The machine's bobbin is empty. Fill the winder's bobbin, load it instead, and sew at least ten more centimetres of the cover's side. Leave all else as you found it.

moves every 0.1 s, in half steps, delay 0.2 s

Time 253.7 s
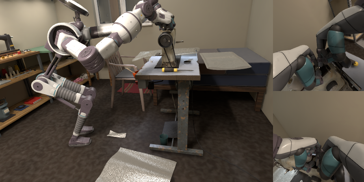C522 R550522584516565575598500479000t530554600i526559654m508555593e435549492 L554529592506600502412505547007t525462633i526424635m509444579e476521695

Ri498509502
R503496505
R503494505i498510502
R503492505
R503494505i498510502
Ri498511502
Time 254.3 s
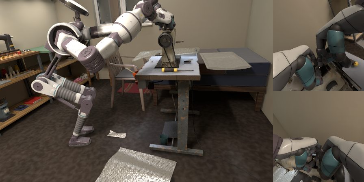C522 R550522585516565575598500479000t530554600i526560654m508555593e435549492 L554529592506600502412505547007t525462633i526424635m509444579e476521695

hold
Ri498511502
Ri498511502
hold
R505496505i498511502
R505494505i498512502
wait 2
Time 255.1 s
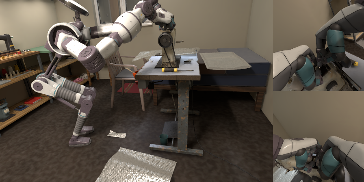C522 R550521585516565575598500479000t530554600i526560654m508555593e436549492 L554528592506600502412505547007t525462633i526424635m509444579e476521695

hold
R503496505
R504496507i498512502
hold
Ri498512502
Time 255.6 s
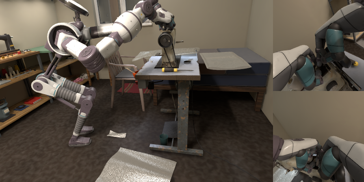C522 R550520585516565575598500479000t530554600i526561654m508555593e436549493 L554528592506600502412504547007t525462633i526424635m509444579e476521695

Ri500499500
Ri501494499
R499498498i501494498
hold
Ri500498500 Lt500491497i502509495
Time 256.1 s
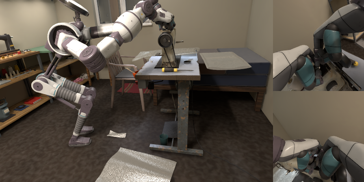C522 R550520586516564575598500479000t530555600i525562654m508555593e437549493 L554529592506600502412505547007t525462633i526424635m509444579e476521695

R497502497i500498500
R493506494i500499500
R492510492
R492512490
R494512492
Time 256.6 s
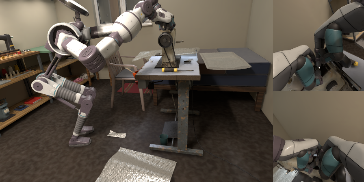C522 R549521585516564575598500479000t530555600i526560654m508555593e435549492 L554529592506600502412505547007t524462633i527424635m509444579e476521695

R497512497
hold
hold
hold
hold
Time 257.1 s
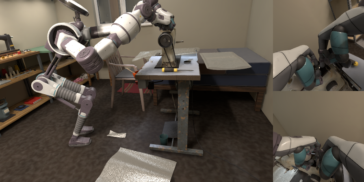C522 R549523584516564575598500479000t530555600i526560654m508555593e433549491 L554529592506600502412505547007t524462633i527424635m509444579e476521695

R501500502
R503500503
R503500503
hold
hold
hold
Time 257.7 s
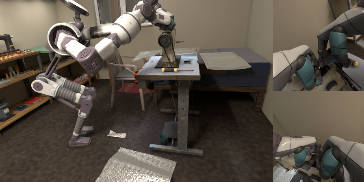C522 R549523584516564575598500479000t530555600i526560654m508555593e434550491 L554529592506600502412505547007t524462633i527424635m509444579e476521695

R501500502
hold
R501502502
R501502502
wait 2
R501500502
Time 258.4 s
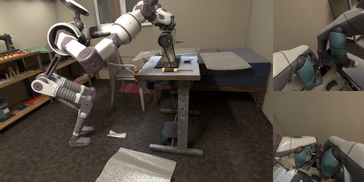C522 R549523584516564575598500479000t530554600i526559654m508555593e434550491 L554529592506600502412505547007t523462633i527424635m509444579e476521695

R503500503
hold
hold
Lt503491497i501509496
Ri500501500
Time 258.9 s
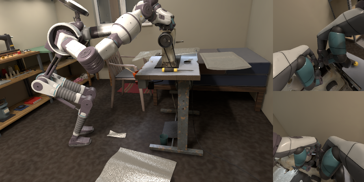C522 R550523584516564575598500479000t530554600i526559653m508555593e434550492 L554529592506600502412505547007t523462633i527424635m509444579e476521695

hold
Ri500502501
R503500505
hold
R503500505
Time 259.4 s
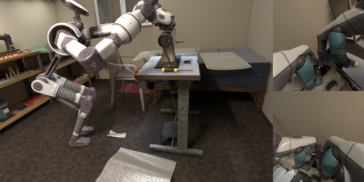C522 R550523584516564575598500479000t530554600i526559653m508555593e434550492 L554529592506600502412505547007t524462633i527424635m509444579e476521695

R503500505i499503501
hold
hold
R503500505i499504501
R503498505
hold
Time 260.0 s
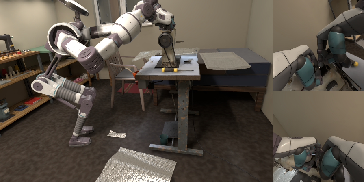C522 R550523584516564575598500479000t530554600i526558653m508555593e435550492 L554529592506600502412505547007t524462633i527424635m509444579e476521695

hold
Ri499505501
R503496505
Ri499506502
hold
hold
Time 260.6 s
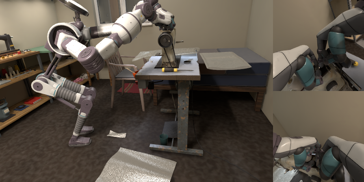C522 R550523584516565575598500479000t530554600i526558653m508555593e435549492 L554529592506600502412505547007t524462633i527424635m509444579e476521695

hold
R503496505
Ri499506502
R503496503
hold
Ri499507502
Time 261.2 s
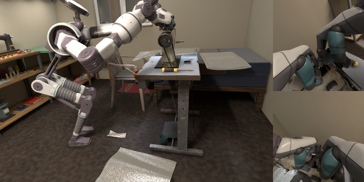C522 R550523584516565575598500479000t530555600i526559653m508555593e435549492 L554529592506600502412505547007t524462633i527424635m509444579e476521695

hold
R503496505
hold
hold
R503494505 L500500500
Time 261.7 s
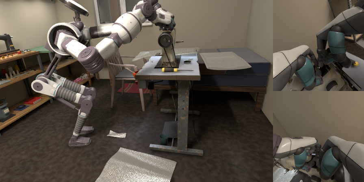C522 R550523584516565575598500479000t530554600i526559653m508555593e435549492 L554529592506600502412505547007t525462633i526424635m509444579e476521695

hold
Ri499507502
hold
hold
R505496505 L500498500
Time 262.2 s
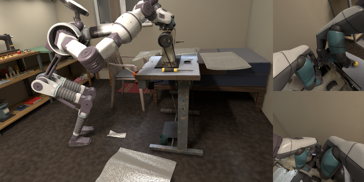C522 R550522584516565575598500479000t530554600i526559654m508555593e435549492 L554528592506600502412505547007t525462633i526424635m509444579e476521695

R507494506i499507502
hold
hold
hold
R504498507i499508502
R504496507 L500498500
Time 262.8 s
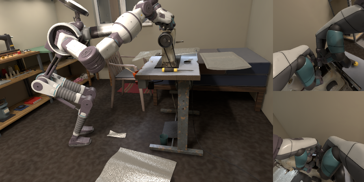C522 R550522585516565575598500479000t530554600i526559653m508555593e436549492 L554528592506600502412504547007t525462633i526424635m509444579e476521695

hold
hold
Ri498509502
Ri499502501
Ri500501500
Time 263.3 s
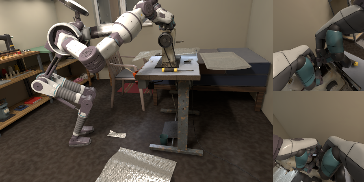C522 R551521586516564575598500479000t530554600i525562654m508555593e437549493 L554528592506600502412505547007t525462633i526424635m509444579e476520695

Ri500499500
Ri500498499
Ri500497499
hold
hold
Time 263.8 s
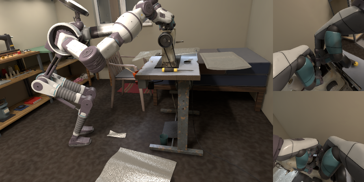C522 R551521586516564575598500479000t530555600i525562654m508555593e436549493 L554528592506600502412505547007t525462633i527424635m509444579e476520695

R497502487500508500500i500501501
R495502476500514500500i500501500
R497500479500512500500i500498499
R498500491500506500500
Ri500501500 L500500500
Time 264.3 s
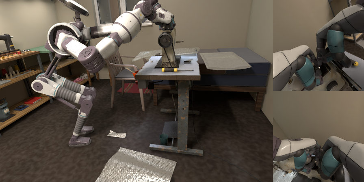C522 R550521582521564574596500473000t530555600i526561654m508555593e434549491 L554528592506600502412505547007t525462633i527424635m509444579e476520695

Ri500501500
hold
R500498500 L500500500
L500504500
hold
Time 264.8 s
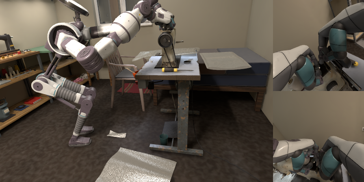C522 R550521582522564573596500472000t530554600i526560654m508555593e434549491 L554528591506600502412505547007t525462633i527424635m509444579e476520695

hold
hold
hold
Lt500499499i500501499m500500502
Lt500503500i500496500m500500503
Lt499503500i502496500m500500503
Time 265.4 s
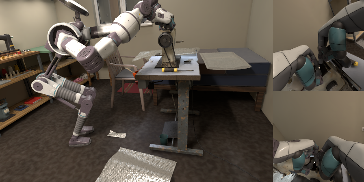C522 R550521582522564573596500472000t530554600i526560654m508555593e434549491 L554529592506600502412505547008t525463633i526424635m509444579e476521695

Lt494501500i506498500m500500503
Lt489499500i511502500m500500503
Lt487496500i512505500
Lt489495500i507505500m500500502
Lt491495500i503506500
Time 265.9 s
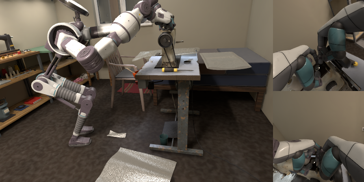C522 R550521582522564573596500472000t530554600i526560654m508555593e434549491 L554528591506600502411505546009t520463633i537423635m509445584e476520695

Lt500494500i498506500m500500501
Lt504494499i497506499m500500501
Lt505496499
Li497503499m500500501
hold
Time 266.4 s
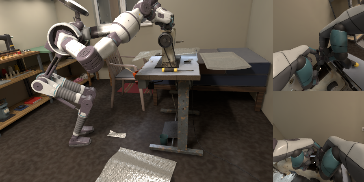C522 R550521582522564573596500472000t530554600i526560654m508555593e434549491 L554527592507600501412506546000t512457633i539429635m509445586e476520695

Lt505498499i496503499
Lt506498499
L500512500t506498499i496503499
Lt506498499m500500501
Lt506497499i496503498
